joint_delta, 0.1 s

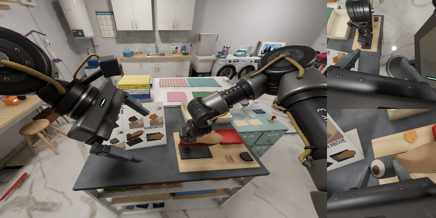R joints 113 16 -126 123 -60 -26 12, 530 -153 174, 50 1 -86, 2 -100 0, 61. L joints 119 34 -59 142 -62 22 -54, 313 41 465, 11 -65 -75, -98 6 -20, 110. Torso joints 814. Base. Camera 137 -4 664, 80 -4 -60, -5 -100 0

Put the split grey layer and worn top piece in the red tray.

R503503503502502502500490 B500500500
